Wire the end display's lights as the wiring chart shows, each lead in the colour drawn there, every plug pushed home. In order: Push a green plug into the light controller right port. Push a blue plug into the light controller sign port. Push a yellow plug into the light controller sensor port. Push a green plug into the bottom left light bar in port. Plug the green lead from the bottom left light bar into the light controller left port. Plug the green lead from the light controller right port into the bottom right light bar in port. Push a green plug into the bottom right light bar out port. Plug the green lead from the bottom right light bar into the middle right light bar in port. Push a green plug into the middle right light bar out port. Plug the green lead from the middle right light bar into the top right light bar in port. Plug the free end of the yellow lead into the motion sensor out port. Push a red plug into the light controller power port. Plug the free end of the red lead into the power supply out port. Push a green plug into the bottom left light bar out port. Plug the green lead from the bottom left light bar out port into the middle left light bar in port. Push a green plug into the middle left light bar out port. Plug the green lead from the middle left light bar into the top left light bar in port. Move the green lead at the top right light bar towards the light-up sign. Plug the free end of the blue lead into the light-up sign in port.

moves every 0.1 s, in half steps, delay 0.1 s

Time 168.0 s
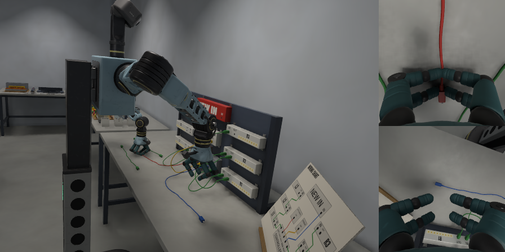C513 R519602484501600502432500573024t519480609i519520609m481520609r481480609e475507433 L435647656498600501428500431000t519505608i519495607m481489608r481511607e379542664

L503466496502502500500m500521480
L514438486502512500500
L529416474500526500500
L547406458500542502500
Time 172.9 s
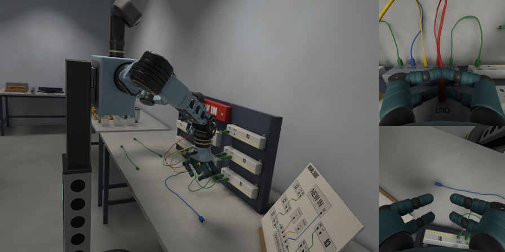C513 R519602483501600502432500573024t519480609i519520609m481520609r481480609e475507433 L515598611504600501458500591000t519505608i519495607m481489608r481511608e445550645

Lm500521480r500479480
Lt500492492i500513487m500515487r500484487
Lt500505498i500498497m500503496r500497496
Lt500514501i500487501m500492501r500508501
Lt500515502i500484502m500491501r500509501
Lt500514503i500484503m500490502r500510502
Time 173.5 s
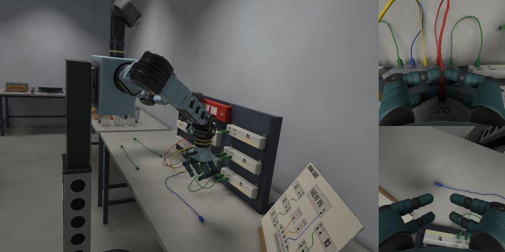C513 R519602483501600502432500573024t519480609i519520609m481520609r481480609e475507433 L516598612504600501458500591017t519518608i519484608m481483608r481517608e445550644

Lt500506501i500492501m500494501r500505501
L496498500t500501501i500498501m500498501r500502501
L494496501t500498500
L488484499m500501500r500499500
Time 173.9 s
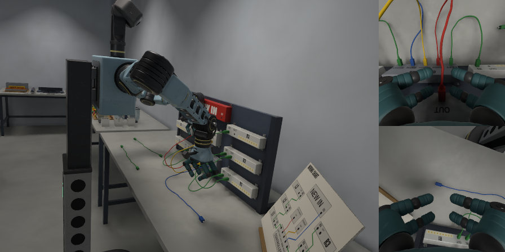C513 R519602483501600502432500573024t519480609i519520609m481520609r481480609e475506433 L516598612503600501458500591025t519521609i519479609m481479609r481521609e445550644

L476472499500498500500i500501500
L449468510500490500500
L418474524500482500500
L399502545500472500500
